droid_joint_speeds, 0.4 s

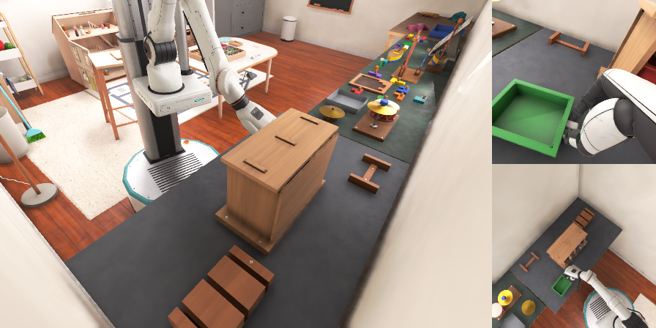R joints -3 23 116 69 28 -81, 630 168 42, -10 33 -94, 96 28 -1, 1, tips 21 50 176, 23 81 178, 9 62 90, -14 59 81, -31 59 73. Torso joints 416. Base. Camera 1220 -412 632, -58 48 -66, 59 81 6

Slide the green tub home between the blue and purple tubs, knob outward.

[0.05, -0.48, 0.07, -0.79, 0.04, 1.00, 1.00, 0.000, 0.000, 0.000, 0.000, 0.000, 0.000, 0.000, 0.003, -0.001, -0.001, 0.003, -0.002, -0.002, 0.003, -0.003, 0.000, 0.000, 0.000, 0.000]
